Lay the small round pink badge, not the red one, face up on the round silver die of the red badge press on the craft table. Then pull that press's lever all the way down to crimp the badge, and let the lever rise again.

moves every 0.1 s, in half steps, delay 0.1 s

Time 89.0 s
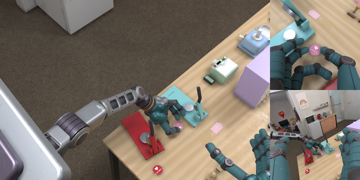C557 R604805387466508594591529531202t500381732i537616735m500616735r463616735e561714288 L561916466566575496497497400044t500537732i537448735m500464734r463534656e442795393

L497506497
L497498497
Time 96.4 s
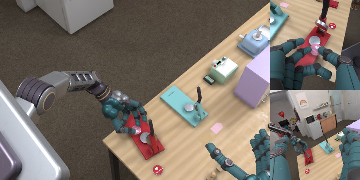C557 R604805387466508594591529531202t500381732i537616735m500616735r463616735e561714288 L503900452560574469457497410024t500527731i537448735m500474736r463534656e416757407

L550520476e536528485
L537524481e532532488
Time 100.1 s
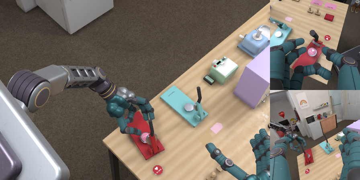C557 R604805387465507594590529531202t500381732i537616735m500616735r463616735e561714288 L512873442561575473458501409059t500541732i537448735m500454734r463534656e417731397

L546442467e530478468
L548460470500502500500
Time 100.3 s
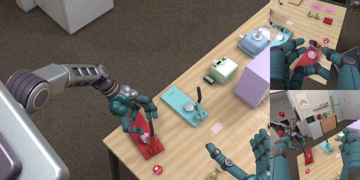C557 R604805387466507594590529531202t500381732i537616735m500616735r463616735e561714288 L516866439560575473458501409059t500541732i537448735m500454734r463534656e418726393

L542478476
L531490482
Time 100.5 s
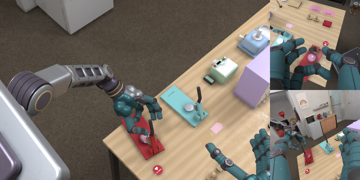C557 R604805387466507594591529531202t500381732i537616735m500616735r463616735e561714288 L521863436560575473458501409059t500541732i537448735m500454734r463534656e421723390

L518496488
hold
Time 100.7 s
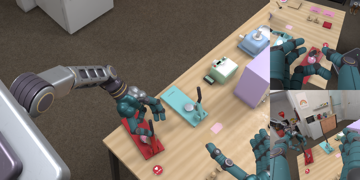C557 R604805387466507594591529531202t500381732i537616735m500616735r463616735e561714288 L524863435559575472457500410059t500541732i537448735m500454734r463534656e422723389

L499496496
hold
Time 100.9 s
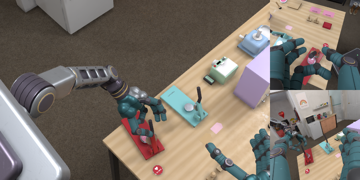C557 R604805387466508594591529531202t500381732i537616735m500616735r463616735e561714288 L524863434560575472457500410059t500541732i537448735m500454734r463534656e423724389

hold
Lt500486500m500509501
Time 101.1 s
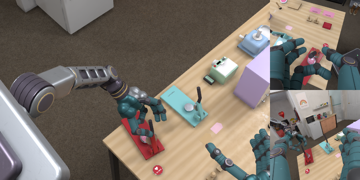C557 R604805387466508594591529531202t500381732i537616735m500616735r463616735e561714288 L524863434560575472457501410059t500541732i537448735m500454734r463534656e423724389

Lt500488502
Lt500488501m500510500
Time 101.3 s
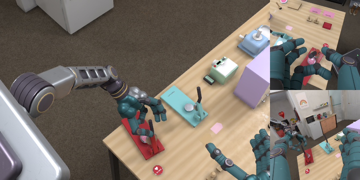C557 R604805387466508594591529531202t500381732i537616735m500616735r463616735e561714288 L524863434560575472457501410051t500536732i537448735m500458735r463534656e423724389

L498496499t500486500m500511499
Lt500484498m500511499
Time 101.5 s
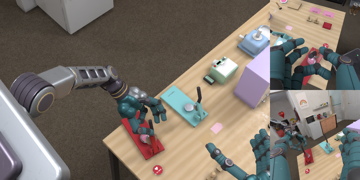C557 R604805387466508594591529531202t500381732i537616735m500616735r463616735e561714288 L524863434560575472457501410038t500530733i537448735m500463735r463534656e423724389

Lt500485498m500511499
Lt500490498m500511498
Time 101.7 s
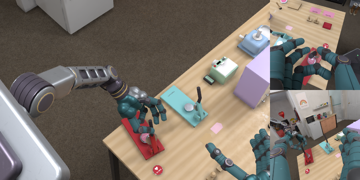C557 R604805387466508594591529531202t500381732i537616735m500616735r463616735e561714288 L524863434560575472457501409021t500520732i537448735m500471734r463534656e423724389

Lm500511498
Lm500511498
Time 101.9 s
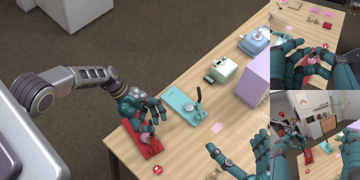C557 R604805387466508594591529531202t500381732i537616735m500616735r463616735e561714288 L524863434560575472457501409009t500514731i537448735m500477733r463534656e423724389

Lm500511498
Lm500511497
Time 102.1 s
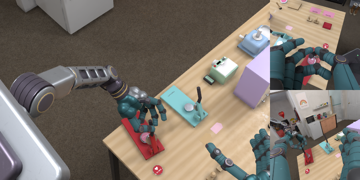C557 R604805387466508594591529531202t500381732i537616735m500616735r463616735e561714288 L525863434560575472457501409003t500513731i537448735m500482733r463534656e423724389

Lm500512497
Lm500512496
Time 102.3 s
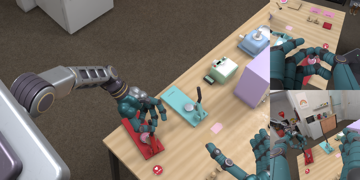C557 R604805387466508594591529531202t500381732i537616735m500616735r463616735e561714288 L525863434560575472457501410000t500513731i537448735m500487732r463534656e423724389

Lm500512496
Lm500509497
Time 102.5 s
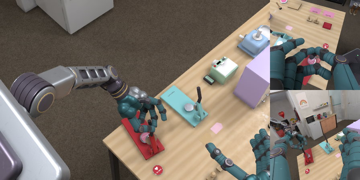C557 R604805387466508594591529531202t500381732i537616735m500616735r463616735e561714288 L525863434560575472457501410000t500514731i537448735m500490731r463534656e423724389

L495496497m500507497
Lm500506497
hold
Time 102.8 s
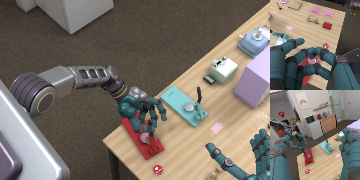C557 R604805387466508594591529531202t500381732i537616735m500616735r463616735e561714288 L525863434560575472457501410000t500515731i537448735m500490732r463534656e423724389

hold
L489500513m500506497
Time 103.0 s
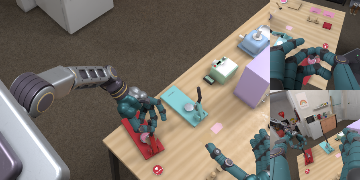C557 R604805387466508594591529531202t500381732i537616735m500616735r463616735e561714288 L524863434560575472457501410000t500515731i537448735m500490732r463534656e423723389

L480506529500500502500
L467512551
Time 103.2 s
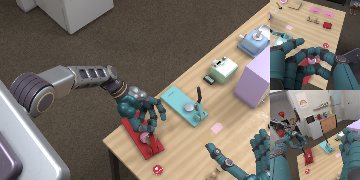C557 R604805387466507594591529531202t500381732i537616735m500616735r463616735e561714288 L524863435560575472457501410000t500515731i537448735m500490732r463534656e422724389

L460518559498500500500
L453528571
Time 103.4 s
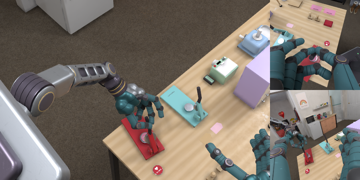C557 R604805387466508594591529531202t500381732i537616735m500616735r463616735e561714288 L520865441559576472457500410000t500515731i537448735m500490732r463534656e422727391

L451540573e489570542
L451550573e489576542
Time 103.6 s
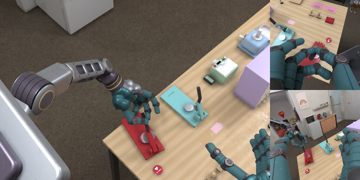C557 R604805387466508594591529531202t500381732i537616735m500616735r463616735e561714288 L517867446559576471457499410000t500515731i537448735m500490732r463534656e420732395

L454558566e487582542
L457566561e487586540
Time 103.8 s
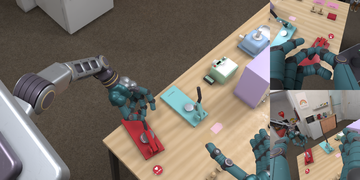C557 R604805387466508594591529531202t500381732i537616735m500616735r463616735e561714288 L512872454559576471457499410000t500515731i537448735m500490732r463534656e419739399

L462572556
L470572546
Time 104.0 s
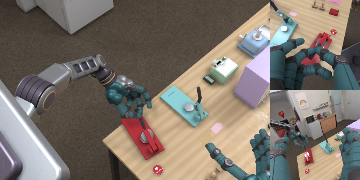C557 R604805387466508594591529531202t500381732i537616735m500616735r463616735e561714288 L507881462559575470456499410000t500515731i537448735m500490731r463534656e418747404

L478566536
L483556523
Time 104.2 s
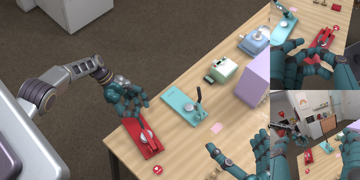C557 R604805387466508594591529531202t500381732i537616735m500616735r463616735e561714288 L504888467559575470456498410000t500515731i537448735m500490731r463534656e416757407

L485546516
L490538511
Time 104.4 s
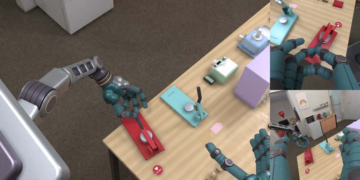C557 R604805387466508594591529531202t500381732i537616735m500616735r463616735e561714288 L503894469559575470456499410000t500515731i537448735m500490731r463534656e415764409

L492532508
L495526505
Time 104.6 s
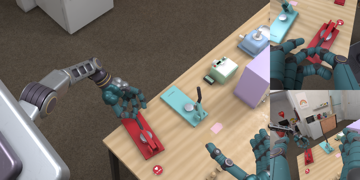C557 R604805387466508594591529531202t500381732i537616735m500616735r463616735e561714288 L502898470559575471457499410000t500515731i537448735m500490731r463534656e414768410

L493522504m500510496
L495526503t500495499m500514493
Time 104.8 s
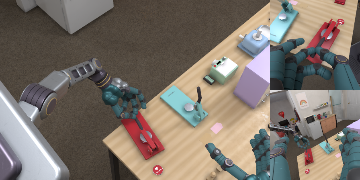C557 R603805387466507594591529531202t500381732i537616735m500616735r463616735e561714288 L502899471560575471457499410000t500516731i537448735m500490731r463534656e414770411

L495528503t500491498
Lt500488497m500514493
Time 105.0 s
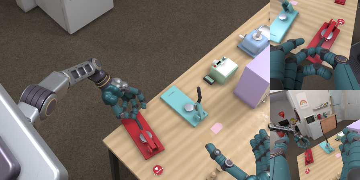C557 R603805386466507594591529531202t500381732i537616735m500616735r463616735e561714288 L502899471560574471457499410000t500516731i537448735m500491731r463534656e413772411

Lt500484495
Lt500482494
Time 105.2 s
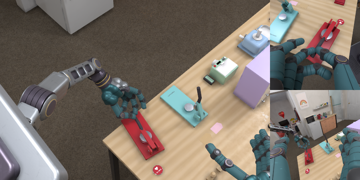C557 R604805387466507594591529531202t500381732i537616735m500616735r463616735e561715288 L502899471560574470456499410000t500516732i537448735m500490731r463534656e413773411

Lt500480493
hold
L498516500
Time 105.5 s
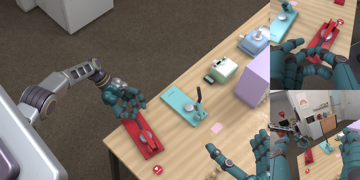C557 R603805387466507594591529531202t500381732i537616735m500616735r463616735e561715288 L502899471560574470456499410000t500515732i537448735m500489732r463534656e413773411

L501496496
L507468488e517448486
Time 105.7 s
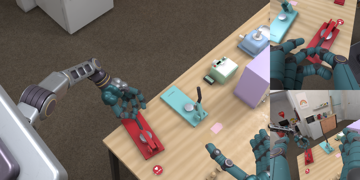C557 R604805387466507594591529531202t500381732i537616735m500616735r463616735e561715288 L502899471560574470456499410000t500514732i537448735m500489732r463534656e413773411

L515434476e522422478
L522408462t500502499m500510496
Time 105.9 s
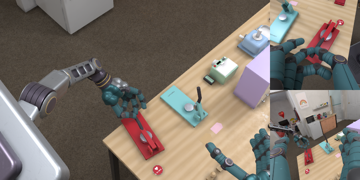C557 R604805388466508594591529531202t500381732i537616735m500616735r463616735e561715288 L502897470560575471457499410000t500510731i537448735m500488732r463534656e414768410

L527400450m500509496
L531406441
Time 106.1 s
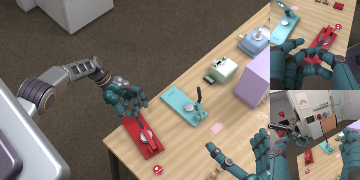C557 R604805387465507594590529531202t500381732i537616735m500616735r463616735e561714288 L505887466560575473458500409000t500512731i537448735m500488732r463534656e415758408

R498496499 L536416436t500499499m500507497
L541424431
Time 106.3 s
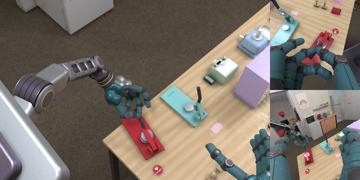C557 R604805387466507594591529531202t500381732i537616735m500616735r463616735e561714288 L508879460560575473458501409000t500514731i537448735m500490731r463534656e416747404

L544434424e531440456
L545442422
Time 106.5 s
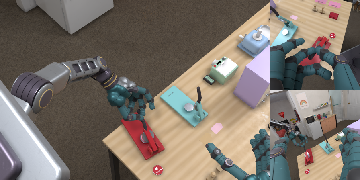C557 R604805387466507594590529531202t500381732i537616735m500616735r463616735e561714288 L513872454560575473459501409000t500515731i537448735m500490731r463534656e417738400

R497496497 L547452419
L542454426
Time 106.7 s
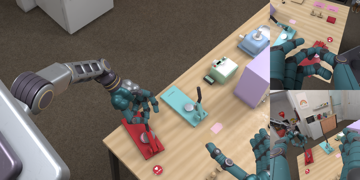C557 R604805387465507594590529531202t500381732i537616735m500616735r463616735e561714288 L516868448560576473458501409000t500515731i537448735m500490731r463534656e420731395

L531450441
L517440465
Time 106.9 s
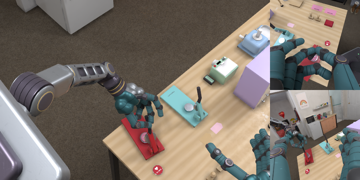C557 R604805387465507594590529531202t500381732i537616735m500616735r463616735e561714288 L522863439560576473458501409000t500515731i537448735m500490731r463534656e421726391

L502434491e504476481
L490434509e499482488
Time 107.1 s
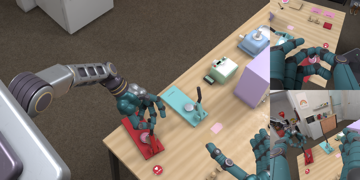C557 R604805387465507594590529531202t500381732i537616735m500616735r463616735e561714288 L523857436559576473458501409000t500515731i537448735m500490731r463534656e422722388

L486440518e497490495
L489456513e498498500
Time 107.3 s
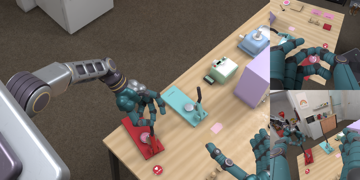C557 R604805387466507594591529531202t500381732i537616735m500616735r463616735e561714288 L522851437559576473458500409000t500515731i537448735m500490731r463534656e421718386

L493478506
L498494499
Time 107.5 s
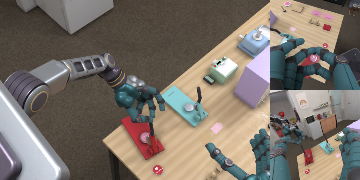C557 R604805387466508594591529531202t500381732i537616735m500616735r463616735e561714288 L521847439559576472458500409000t500515731i537448735m500490731r463534656e420716385

hold
R497496497
